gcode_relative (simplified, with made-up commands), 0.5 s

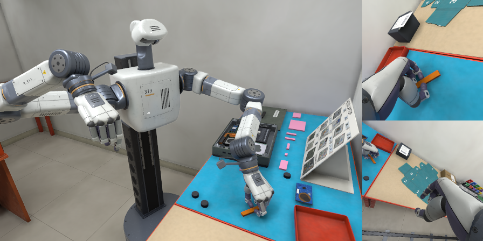R 460 -340 337, 0 0 -100, 98 18 0, 15, tips 15 25 125, 15 68 125, 6 43 74, -10 41 66, -22 39 60. L 648 42 1, 0 0 -100, -97 23 -1, 3, tips 18 -33 106, 19 -59 108, 7 -44 65, -9 -41 58, -21 -41 53. Base. Camera 991 -495 628, -74 53 -41, 60 80 -5

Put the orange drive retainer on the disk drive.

T1 G91 G1 X0.0 Y0.0 Z0.0 A0.0 B0.0 C0.0 S15.2
T2 G91 G1 X-17.2 Y23.8 Z59.0 A0.0 B0.1 C-4.2 S0.5
T2 M100 (middle) 0.0 -1.0 -1.5
T2 M100 (ring) -0.6 -2.4 -2.2
T2 M100 (little) -0.2 -0.9 -1.7
